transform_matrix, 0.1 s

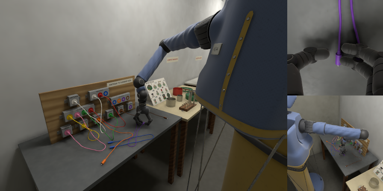R 366 -576 13, -3 -4 -100, 83 -56 0, 22, tips 0 -23 159, 15 22 160, -15 21 160. Base. Camera 501 461 610, -13 -94 -31, -99 13 0
matrix: 0.558 0.829 -0.034 0.366 0.828 -0.559 -0.045 -0.576 -0.056 -0.004 -0.998 0.013; gripper: 0.022; thumb: 0.000 -0.023 0.159; index: 0.015 0.022 0.160; middle: -0.015 0.021 0.160
base: 0.000 0.000 0.000

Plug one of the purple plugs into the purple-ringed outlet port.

matrix: 0.607 0.794 -0.038 0.362 0.792 -0.609 -0.041 -0.573 -0.056 -0.005 -0.998 0.008; thumb: 0.000 -0.023 0.158; middle: -0.015 0.022 0.160
